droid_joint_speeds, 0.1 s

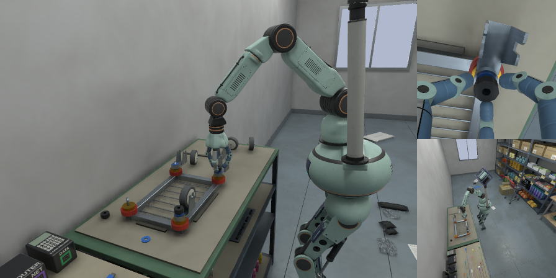R joints -34 35 98 -5 42 -121, 421 294 103, -1 0 -100, -93 36 0, 36, tips 0 -26 147, 22 13 146, -23 13 147. Torso joints 301. Base. Camera 18 1272 607, 39 -86 -34, -92 -40 -4

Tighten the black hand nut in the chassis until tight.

[-0.01, 0.03, -0.04, -0.03, 0.04, 0.04, 0.74, 0.000, 0.000, 0.000, 0.000, 0.000, 0.000, 0.000, 0.000, 0.000, 0.000, 0.000, 0.000, 0.00]
